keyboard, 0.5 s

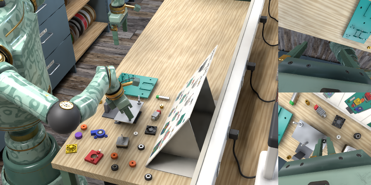R -102 993 1151, 30 94 14, 42 0 -91, 15. L -139 904 1590, 1 100 0, -29 0 -96, 110. Base. Camera 1055, -4 61 79, 100 6 0

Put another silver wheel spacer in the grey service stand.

R> f12 x5
